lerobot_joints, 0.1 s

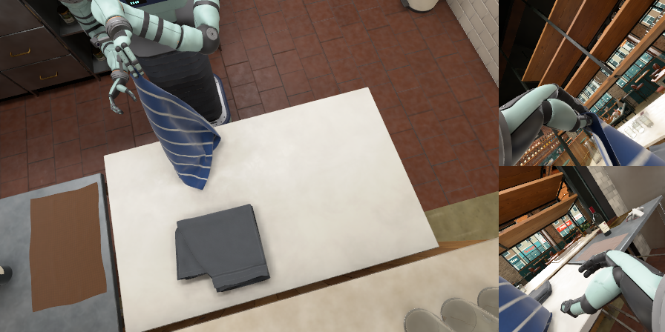R joints -20 13 -25 134 -43 -44 152, 387 -187 995, 87 48 -10, 48 -88 0, 55, tips 13 6 104, 18 73 105, 3 73 105. L joints 80 5 -40 101 25 -141 104, 517 -32 1313, 79 20 -58, -56 -14 -81, 0, tips 14 -36 104, 18 -43 106, 3 -37 104. Torso joints 306. Base. Camera 1026 160 1943, -28 4 -96, 26 97 -4
{"right_j1.pos": -20.2, "right_j2.pos": 13.5, "right_j3.pos": -24.9, "right_j4.pos": 134.3, "right_j5.pos": -43.3, "right_j6.pos": -44.1, "right_j7.pos": 151.9, "right_grip.pos": 68, "right_thumb_x.pos": 12.8, "right_thumb_y.pos": 5.8, "right_thumb_z.pos": 104.3, "right_index_x.pos": 17.8, "right_index_y.pos": 73.1, "right_index_z.pos": 105.5, "right_middle_x.pos": 3.0, "right_middle_y.pos": 73.4, "right_middle_z.pos": 105.4, "left_j1.pos": 80.5, "left_j2.pos": 5.1, "left_j3.pos": -40.0, "left_j4.pos": 101.4, "left_j5.pos": 25.3, "left_j6.pos": -140.6, "left_j7.pos": 104.2, "left_grip.pos": 0, "left_thumb_x.pos": 14.0, "left_thumb_y.pos": -36.1, "left_thumb_z.pos": 104.4, "left_index_x.pos": 18.5, "left_index_y.pos": -42.7, "left_index_z.pos": 105.7, "left_middle_x.pos": 3.2, "left_middle_y.pos": -36.6, "left_middle_z.pos": 103.5, "t1.pos": 306.0, "forward.pos": 0.0, "left.pos": 0.0, "turn_left.pos": 0.0}

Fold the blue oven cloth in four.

{"right_j1.pos": -20.2, "right_j2.pos": 13.5, "right_j3.pos": -24.9, "right_j4.pos": 134.3, "right_j5.pos": -43.3, "right_j6.pos": -44.1, "right_j7.pos": 151.9, "right_grip.pos": 69, "right_thumb_x.pos": 12.9, "right_thumb_y.pos": 6.1, "right_thumb_z.pos": 104.3, "right_index_x.pos": 17.8, "right_index_y.pos": 73.3, "right_index_z.pos": 105.5, "right_middle_x.pos": 3.0, "right_middle_y.pos": 72.9, "right_middle_z.pos": 105.5, "left_j1.pos": 80.5, "left_j2.pos": 5.1, "left_j3.pos": -40.0, "left_j4.pos": 101.4, "left_j5.pos": 25.3, "left_j6.pos": -140.6, "left_j7.pos": 104.3, "left_grip.pos": 0, "left_thumb_x.pos": 17.2, "left_thumb_y.pos": -69.3, "left_thumb_z.pos": 84.6, "left_index_x.pos": 14.8, "left_index_y.pos": -17.8, "left_index_z.pos": 91.7, "left_middle_x.pos": 4.4, "left_middle_y.pos": -27.6, "left_middle_z.pos": 98.1, "t1.pos": 306.0, "forward.pos": -0.2, "left.pos": 0.2, "turn_left.pos": 0.0}
